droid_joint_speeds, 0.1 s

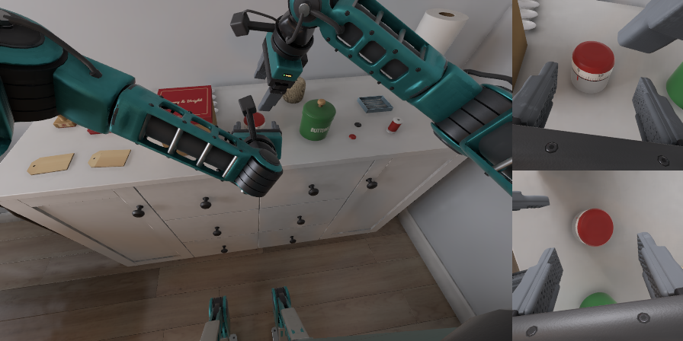R joints 67 30 -55 99 -119 89 -36, 541 -85 170, 39 26 -88, 92 -2 40, 75. L joints 92 -1 -122 103 -164 86 123, 499 -63 95, 92 -11 -37, -12 -99 0, 75. Torso joints 163. Camera 114 -10 430, 60 -8 -79, -14 -99 0

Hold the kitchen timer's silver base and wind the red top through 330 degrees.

[-0.01, 0.02, 0.00, 0.02, 0.00, 0.00, 0.00, 0.20, 0.00, 0.00, 0.00, 0.00, 0.00, 0.00, 0.00, 0.20, 0.000]
